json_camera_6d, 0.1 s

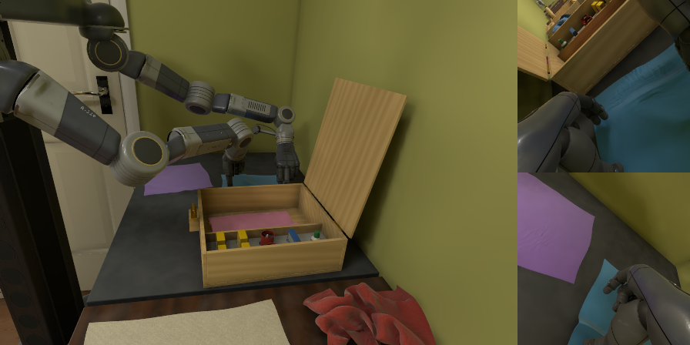R -101 34 1000, -6 91 41, -16 -42 89, 47, tips 15 4 124, 15 88 125, 6 43 74, -10 40 66, -21 39 60. L 76 40 1030, -5 92 39, -9 -40 91, 64, tips 15 -8 125, 23 -86 125, 6 -86 125, -10 -41 66, -21 -39 60. Base. Camera 469, 5 -91 -40
{"right": {"position": [-0.101, 0.034, 1.000], "rotation": [-0.986, 0.015, -0.169, -0.159, -0.419, 0.894], "gripper": 0.047, "thumb": [0.015, 0.004, 0.124], "index": [0.015, 0.088, 0.125], "middle": [0.006, 0.043, 0.074], "ring": [-0.010, 0.040, 0.066], "little": [-0.021, 0.039, 0.060]}, "left": {"position": [0.076, 0.040, 1.030], "rotation": [-0.995, -0.007, -0.101, -0.090, -0.396, 0.914], "gripper": 0.064, "thumb": [0.015, -0.008, 0.125], "index": [0.023, -0.086, 0.125], "middle": [0.006, -0.086, 0.125], "ring": [-0.010, -0.041, 0.066], "little": [-0.021, -0.039, 0.060]}, "base": [0.000, 0.000, 0.000]}

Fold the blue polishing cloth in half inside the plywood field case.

{"right": {"position": [-0.102, 0.030, 1.009], "rotation": [-0.992, 0.003, -0.127, -0.116, -0.414, 0.903], "gripper": 0.045, "thumb": [0.015, 0.005, 0.124], "index": [0.015, 0.087, 0.125], "middle": [0.006, 0.043, 0.074], "ring": [-0.010, 0.040, 0.065], "little": [-0.021, 0.039, 0.060]}, "left": {"position": [0.076, 0.040, 1.029], "rotation": [-0.996, -0.011, -0.093, -0.081, -0.395, 0.915], "gripper": 0.064, "thumb": [0.015, -0.007, 0.124], "index": [0.023, -0.087, 0.125], "middle": [0.006, -0.087, 0.125], "ring": [-0.010, -0.041, 0.066], "little": [-0.021, -0.039, 0.060]}, "base": [0.000, 0.000, 0.000]}
